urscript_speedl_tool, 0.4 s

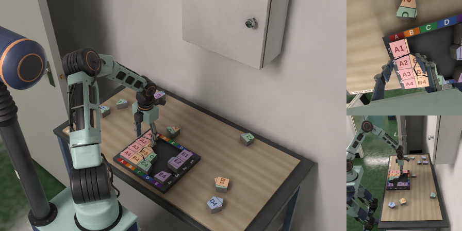R -155 1205 1271, -7 100 5, 76 9 -64, 74. Base. Camera 2094, -2 65 76, 100 3 0

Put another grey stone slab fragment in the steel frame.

speedl(in_tool([0.002, 0.094, -0.049, -0.01, 0.03, 0.27]), a=5)
rq_move(132)
set_base([0.000, 0.000, 0.000])
